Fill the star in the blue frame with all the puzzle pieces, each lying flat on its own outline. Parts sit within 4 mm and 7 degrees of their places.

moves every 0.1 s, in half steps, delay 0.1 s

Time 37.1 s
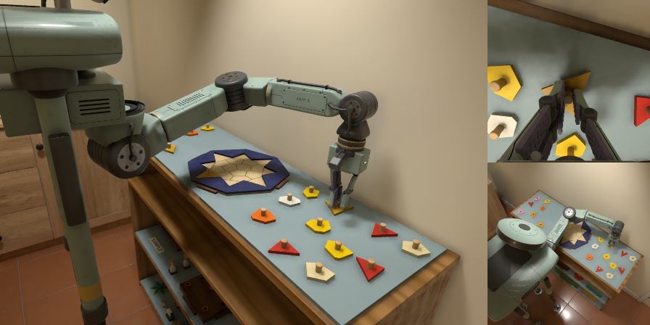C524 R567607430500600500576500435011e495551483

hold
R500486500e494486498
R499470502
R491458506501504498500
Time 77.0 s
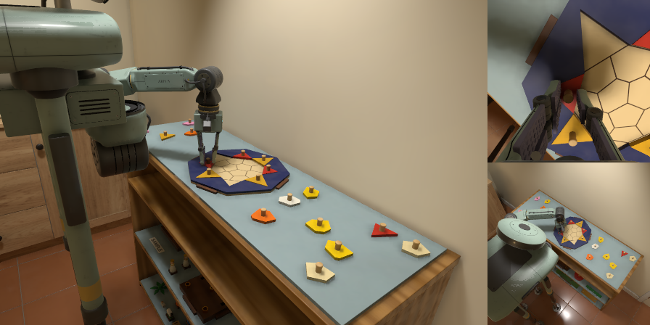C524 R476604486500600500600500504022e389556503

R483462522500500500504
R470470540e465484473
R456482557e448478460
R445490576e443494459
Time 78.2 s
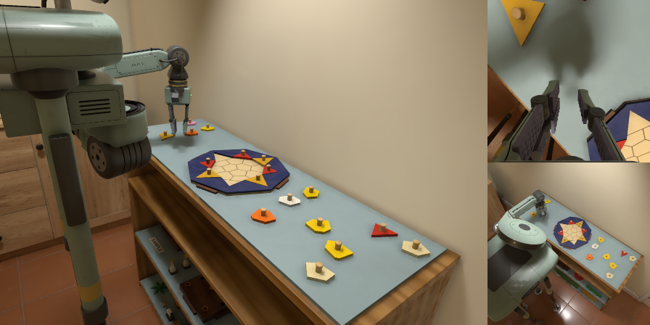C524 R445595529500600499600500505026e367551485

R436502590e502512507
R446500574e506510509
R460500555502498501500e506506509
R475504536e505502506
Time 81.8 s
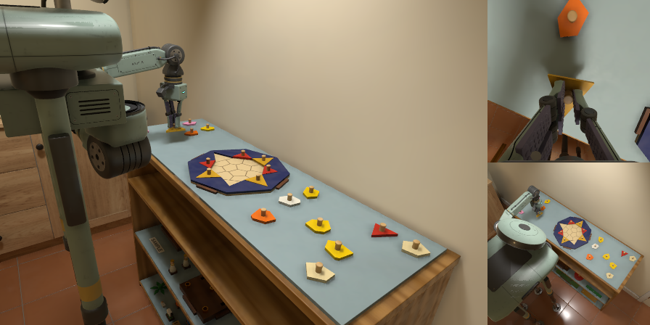C524 R441595540500600500587500451010e369551488

R566500443500580500500e522512524
R568500441500580500500e526508525
R568500444498580499500e527486518
R567500445498580499500e533482520
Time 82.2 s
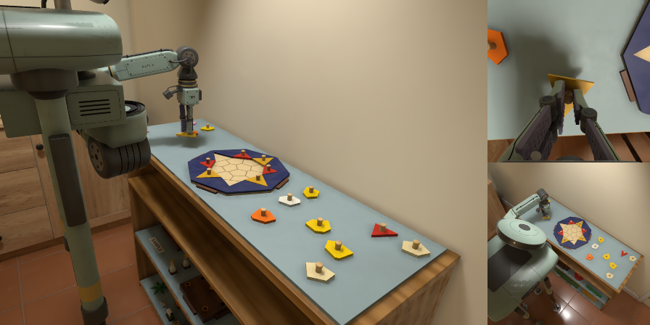C524 R456595528500600500544501410010e374553492

R566500443498580499500e537498528
R565500444500580500500e542512534
R565500444500578500500e548514536
R565500444498578499500e553514536
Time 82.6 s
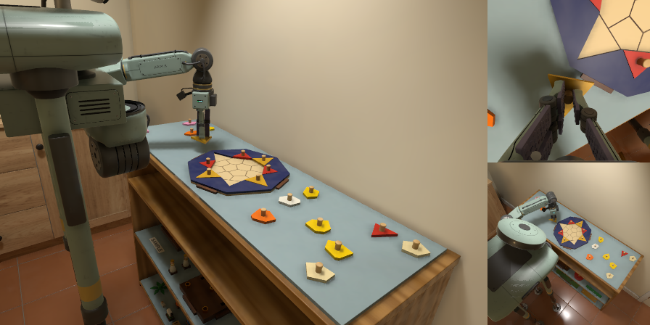C524 R470595516500600501486500401010e382552498

R558500451498570499500e551506529
R550500458500560500500e542478514
R539502469500544500500e530476507
R527508478498532499500e521494509
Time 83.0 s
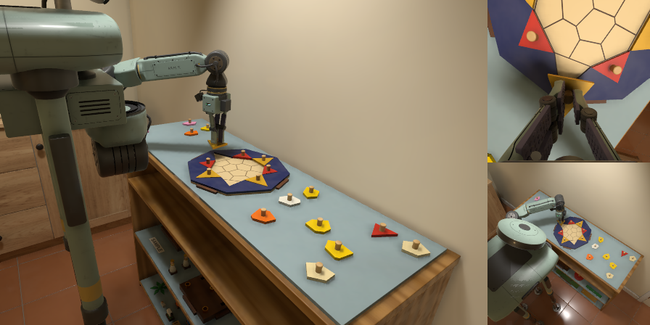C524 R482595505499600500441500420010e393552504

R515520487498520499500
R508528493500510500500
R504530495500504500500
R501526498
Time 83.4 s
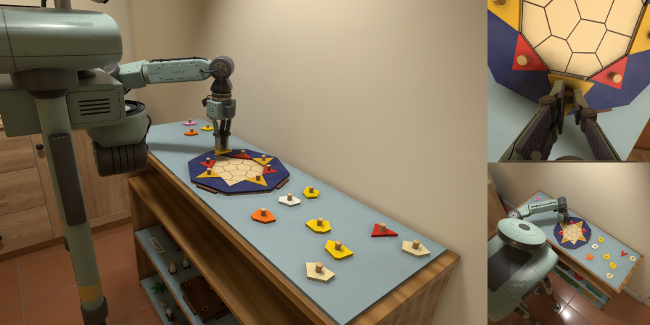C524 R485599503500600500431500428010e396552506

R500516500
R500506500
hold
hold
hold
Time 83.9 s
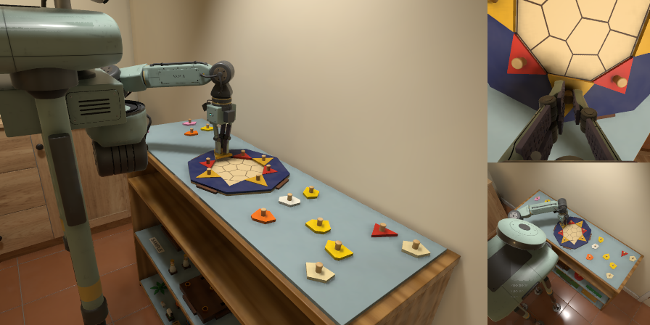C524 R485602503500600500430500428010e396554506

R502500501
R503502502
R502506501
R499508502
R498510503
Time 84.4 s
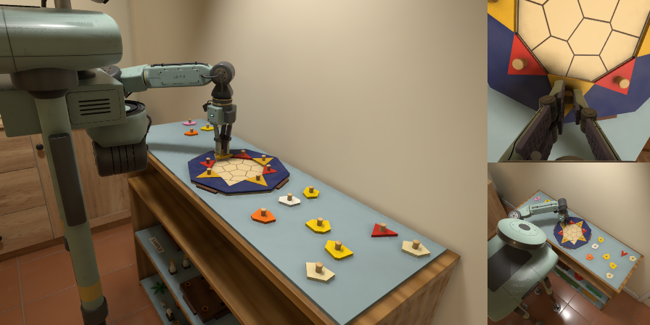C524 R486603503500600500430500428010e396555507

R496508505
R496508505
R498506503
hold
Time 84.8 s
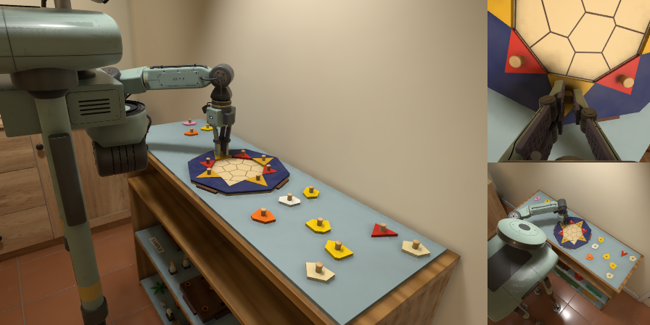C524 R485605504500600500431500428010e395556507

hold
R499502502500500500511
hold
hold
hold
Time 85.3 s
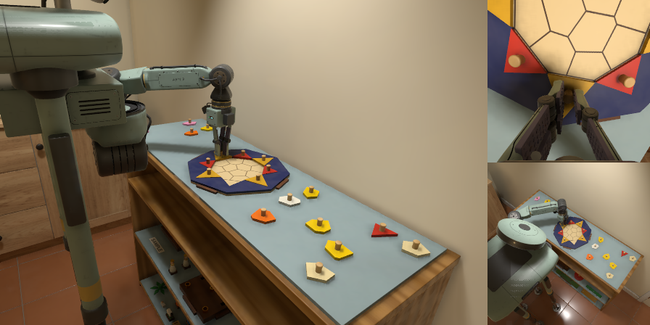C524 R485605504500600500431500428016e395556507

R501494498
R501480498e501484496
R502464497e504476495
R509458492500502500500e511476498
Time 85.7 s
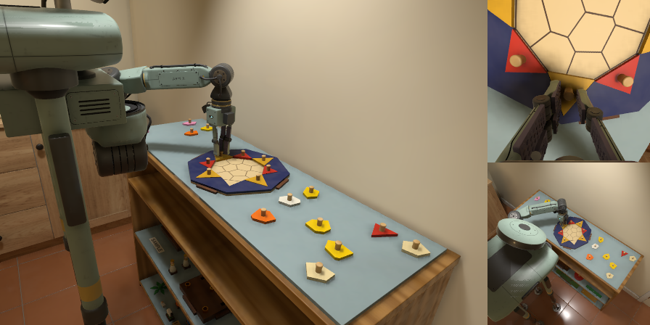C524 R485604504500600500431500428022e395555506

R522462481500502500504e523476503
R541472463500502500500e544476508
R557482445500504500500e560476513
R575492429500504500500e583474516
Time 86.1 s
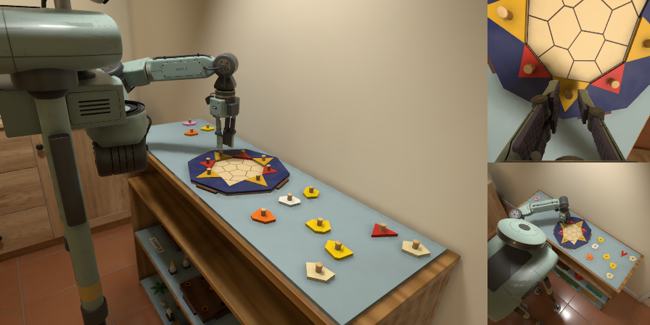C524 R489596500500600500430500429026e401550507

R585500419500504500500e597472514
R587502416500506500500e605472507
R588500414498506499500
R590500412498506499500e622508505
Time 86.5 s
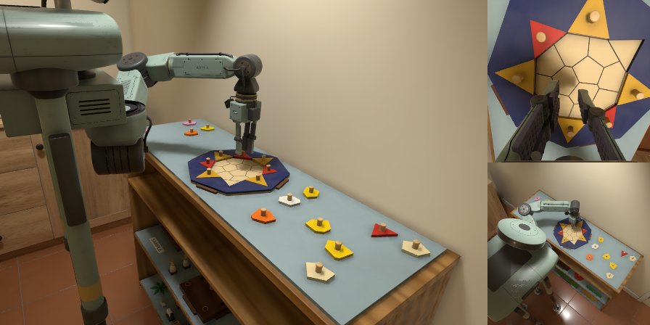C524 R506595483499600500427500432026e421544509

R590500412500506497500e624514499
R590500412500504497500e619502485
R588500414500504500500e617490471
R587500416500506500500e612488462
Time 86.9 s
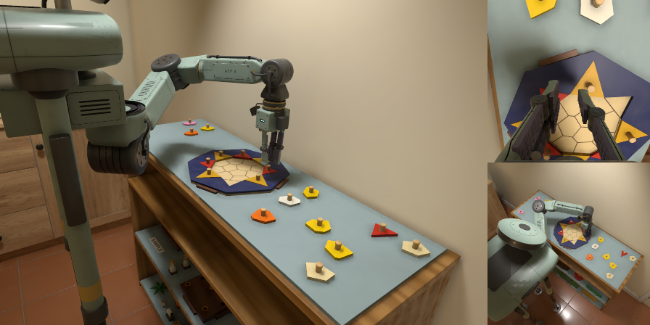C524 R525595464500600500424500434026e447544508

R589500417500506497500
R589498417500506497500e612522455
R590500412500506497500e614528446
R591502414500506500500e605516434
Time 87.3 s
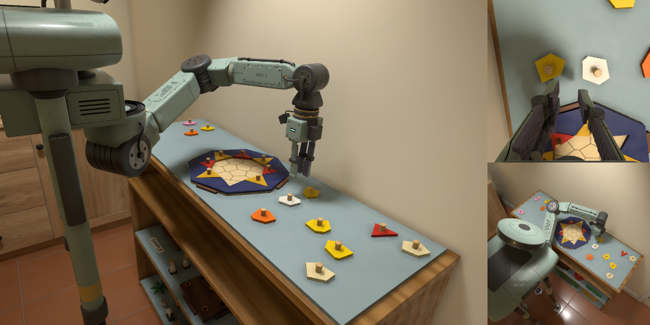C524 R544594446500600500422500438026e472544499

R591500414501506498500e597504423
R591500414500504497500e589504417
R589500417500504497500e580506412
R589500417500506497500e576508404
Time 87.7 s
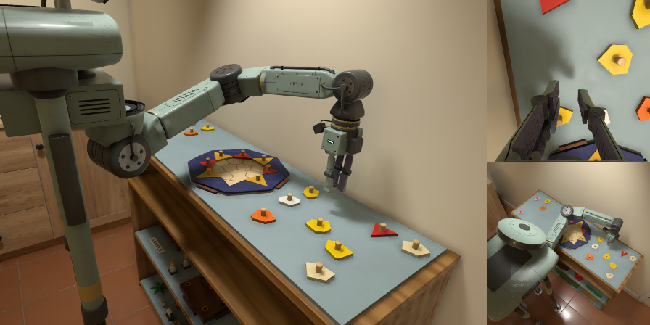C524 R563595427499600500419499441026e493546482

R586500417500506497500e568508398
R572500432500504497500
R556500450500504497500
R537502471
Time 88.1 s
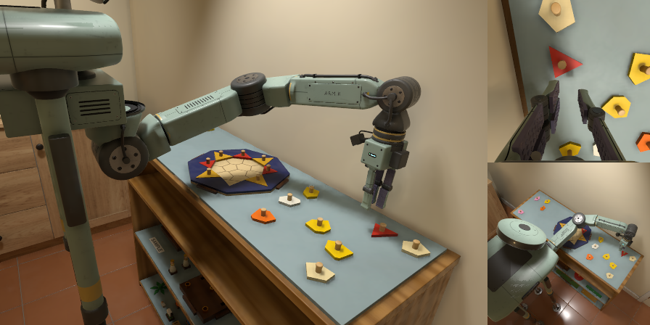C524 R580595409499600500417499444026e508548461

R523504483
hold
hold
hold
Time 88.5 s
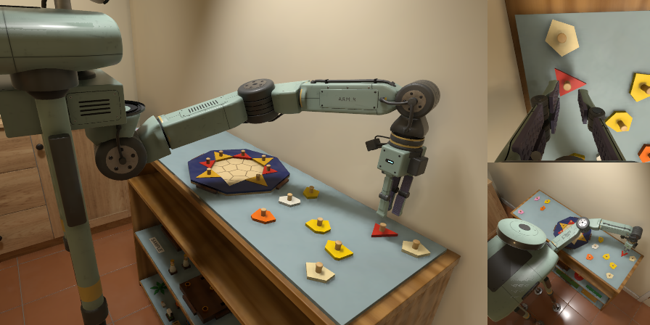C524 R586595405500600500417500445026e512550454

R502500501
hold
R500506500
R500520503
R500534503
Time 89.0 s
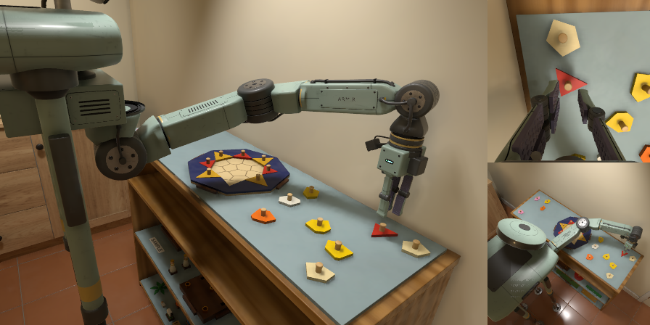C524 R586596405500600500417500445026e512550454

R500544503e503516510
R502544501e501514508
R502532501
R500518500500500500474
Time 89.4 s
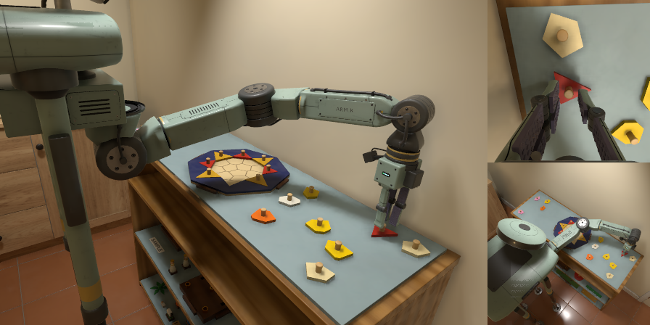C524 R586604405500600500417500445026e512554456

R500508500
R500504500
R500502500
hold
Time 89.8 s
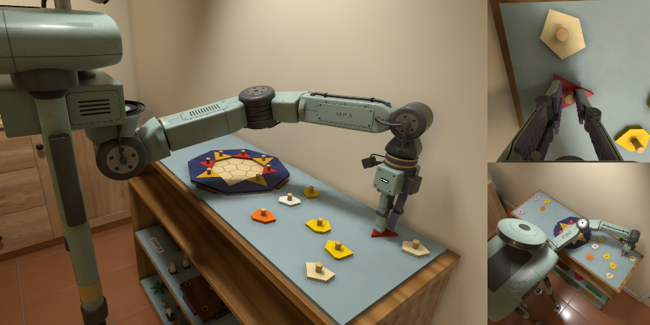C524 R586607405500600500417500445015e512555456

hold
hold
hold
R500486500
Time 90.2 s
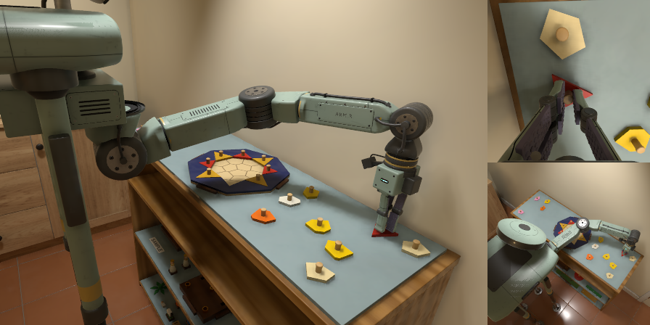C524 R586607405500600500417500445010e512555456

R497470500
R492458504500494500500
R484454511500484500500
R467460520500470500500e477466530
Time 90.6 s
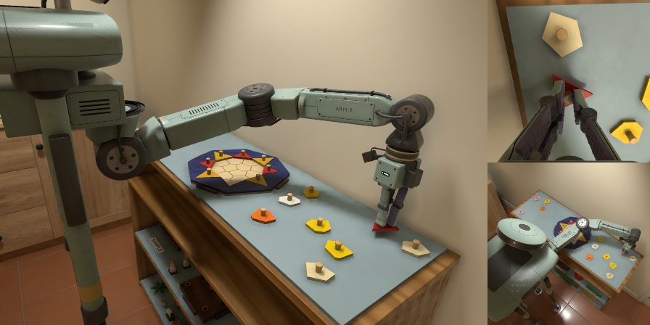C524 R585601406500600500418500443010e511553456

R450472530500456500500
R434484540500440500500
R422494549499428502500
R417500553500422503500e436472577
